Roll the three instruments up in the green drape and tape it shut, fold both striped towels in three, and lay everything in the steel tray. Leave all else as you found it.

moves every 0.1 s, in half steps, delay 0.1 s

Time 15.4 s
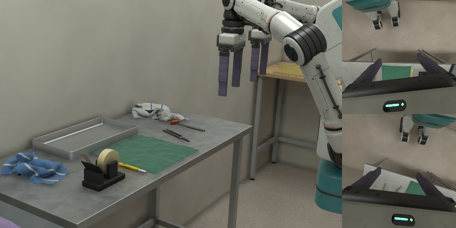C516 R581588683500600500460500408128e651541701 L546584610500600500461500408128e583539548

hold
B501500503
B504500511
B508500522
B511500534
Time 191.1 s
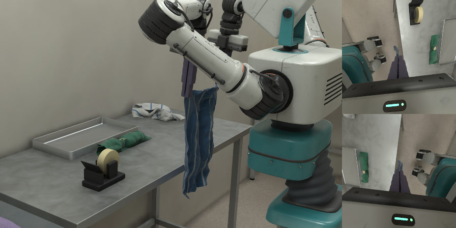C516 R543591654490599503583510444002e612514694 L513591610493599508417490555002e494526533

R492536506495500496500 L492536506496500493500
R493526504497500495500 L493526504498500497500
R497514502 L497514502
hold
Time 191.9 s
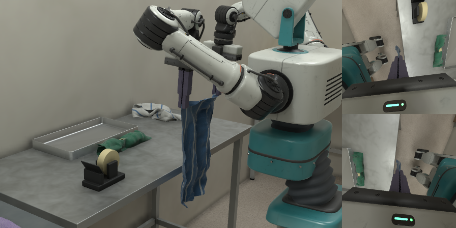C516 R542599655494600500583505444002e607518696 L512599611497600506417494556002e491531535

hold
hold
L498500501
hold
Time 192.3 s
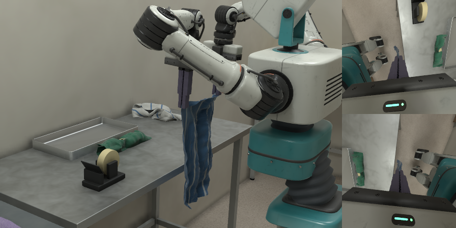C516 R542599655494600500583505444002e607518696 L512599611497600506417494555002e491531535

L500500500
hold
hold
hold
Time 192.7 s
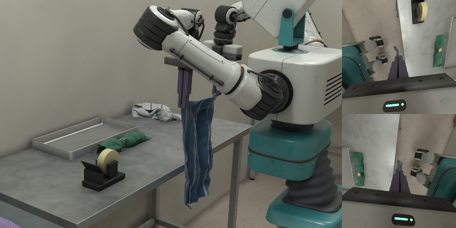C516 R542599655494600500583505444002e607518696 L511599611497600506417494555002e491531535

hold
hold
hold
hold
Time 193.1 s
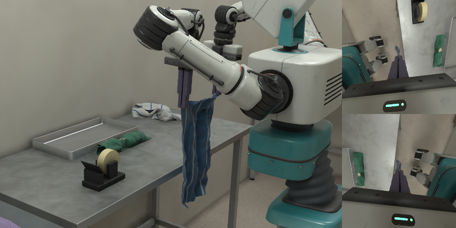C516 R542599655494600500583505444002e607518696 L511599611497600506417494556002e491531535

hold
hold
hold
hold
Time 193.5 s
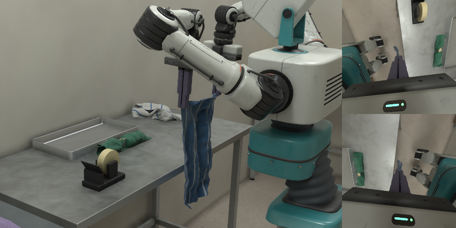C516 R542599655494600500583505444002e607518696 L511598611497600506417494556002e491531535

hold
hold
hold
hold
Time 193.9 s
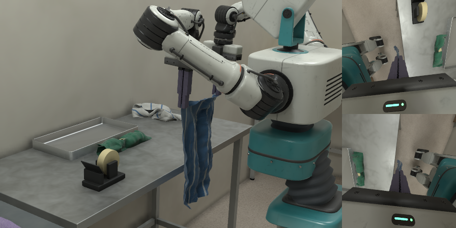C516 R542599655494600500583505444002e607518696 L511599611497600506417494556002e491531535

hold
hold
hold
hold
R493508504499500498500 L493508504499500498500
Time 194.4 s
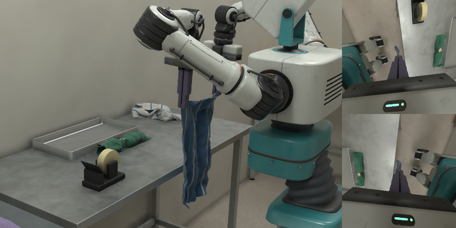C516 R542599655494600500583505444002e607518696 L511599611497600506417494556002e491531535

R485518510498500497500 L486516507498500497500
R477526516497500495500 L476526514497500495500
R473532521497500495500 L469532518497500492500
R470534523497500495500 L467534520496500493500
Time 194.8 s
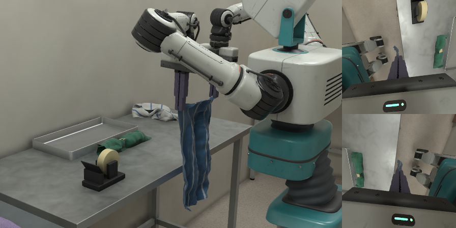C516 R539602657496600498583502444002e604520697 L508602613500600504417497555002e490533537

R468532524497500495500 L466534521497500495500
R468530524496500493500 L467530522497500495500
R466528525497500495500 L465528523497500495500
R463528525498500497500 L461526524
